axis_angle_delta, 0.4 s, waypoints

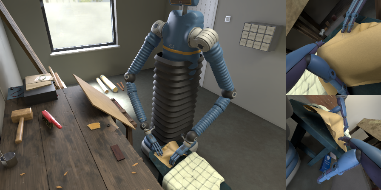R 331 132 325, -2 23 -97, 9 97 23, 116, tips 16 -20 141, 26 153 119, 4 172 118, -16 157 118. L 256 357 356, 2 0 -100, -100 0 -2, 116, tips 15 50 122, 23 -135 125, 6 -135 125, -10 -135 120. Camera 1142 1066 1569, -51 -71 -48, -81 58 1

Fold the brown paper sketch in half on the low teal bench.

right position: 0.0 0.0 -0.1; rotation: -0.94 0.26 -0.22 0.3; thumb: 0.0 0.0 0.0; index: 0.0 -0.1 0.1; middle: 0.0 0.0 0.0; ring: 0.0 -0.2 0.1
left position: -0.1 -0.1 1.3; rotation: -0.20 0.98 -0.06 0.2; thumb: 0.0 0.0 -0.1; index: 0.1 0.1 0.1; middle: 0.0 0.1 0.1; ring: 0.0 -0.1 0.0
